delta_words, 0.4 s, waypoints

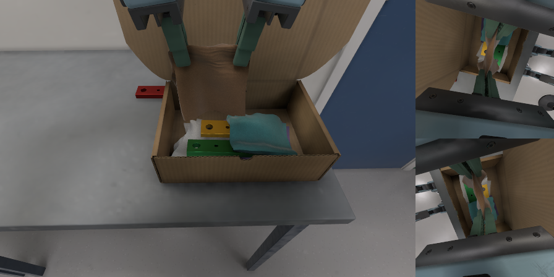R 48 144 279, -15 98 16, -1 -16 99, 4. L -37 144 277, 15 97 17, 0 17 -99, 4. Base. Head 0 50. Camera 348, 0 77 64, 100 0 0

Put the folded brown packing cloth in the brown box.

R left 2 down 73 away 57 tipaway 18 ccw 1 tipright 1 close 4 L left 4 down 74 away 57 tipaway 18 open 2 B500500500
